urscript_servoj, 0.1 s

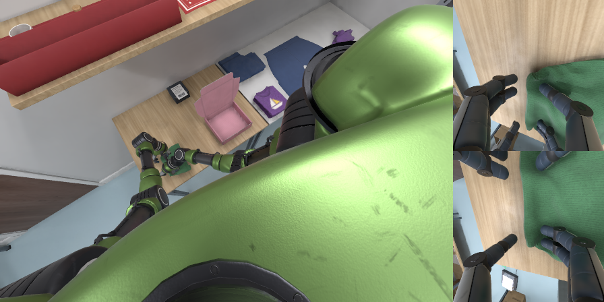R joints -39 8 62 69 -42 83, 417 172 832, 13 35 -93, 1 -94 -35, 38, tips 0 -27 146, 12 28 146, -12 27 146. L joints -8 17 59 20 -80 91, 523 172 832, -7 36 -93, -8 -93 -35, 35, tips 0 27 145, 12 -26 146, -12 -26 146. Torso joints 793. Base. Camera 76 -29 1770, 26 -18 -95, -56 -83 0
servoj([-0.6787, 0.1322, 1.0852, 1.2007, -0.7266, 1.4492]) # right
rq_move(179) # right
set_thumb([0.000, -0.027, 0.146]) # right
set_index([0.012, 0.028, 0.146]) # right
set_middle([-0.012, 0.027, 0.146]) # right
servoj([-0.1334, 0.2948, 1.0222, 0.3513, -1.3907, 1.5957]) # left
rq_move(184) # left
set_thumb([0.000, 0.027, 0.145]) # left
set_index([0.012, -0.026, 0.146]) # left
set_middle([-0.012, -0.026, 0.146]) # left
set_torso([0.793])
set_base([0.000, 0.000, 0.0000])

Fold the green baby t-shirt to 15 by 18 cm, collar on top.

servoj([-0.6675, 0.1345, 1.0492, 1.3537, -0.7304, 1.3181]) # right
rq_move(175) # right
set_index([0.012, 0.030, 0.146]) # right
set_middle([-0.012, 0.030, 0.146]) # right
servoj([-0.1515, 0.3002, 1.0178, 0.2787, -1.3936, 1.6356]) # left
rq_move(183) # left
set_thumb([0.000, 0.028, 0.145]) # left
set_index([0.012, -0.025, 0.147]) # left
set_base([0.000, 0.000, 0.0001])
